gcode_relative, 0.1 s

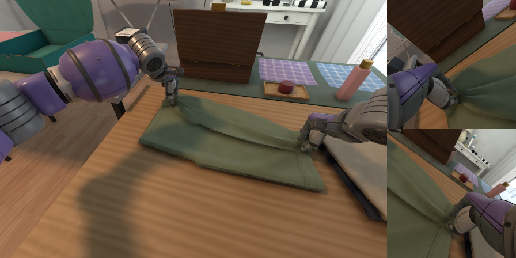R 567 -214 27, 0 0 -100, 100 -3 0, 0, tips 17 42 123, 22 59 127, 3 54 125, -13 49 122. L 703 195 27, 0 0 -100, -100 4 0, 3, tips 16 -32 124, 21 -50 126, 7 -50 126, -13 -50 122. Base. Head 12 45. Camera 219 17 384, 69 15 -71, 21 -98 0

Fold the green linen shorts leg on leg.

T1 G91 G1 X0.0 Y0.0 Z0.0 A0.0 B0.0 C0.0 S44.4
T1 M100 (thumb) -0.1 -14.9 0.9
T1 M100 (index) -0.4 7.6 0.0
T1 M100 (middle) 0.8 5.6 0.8
T1 M100 (ring) 1.8 9.0 -1.9
T2 G91 G1 X0.0 Y0.0 Z0.0 A0.0 B0.0 C0.0 S45.6
T2 M100 (thumb) -0.9 13.9 0.0
T2 M100 (index) -0.4 -12.6 -1.8
T2 M100 (middle) 2.4 -9.0 -0.9
T2 M100 (ring) -0.2 -10.2 -1.8
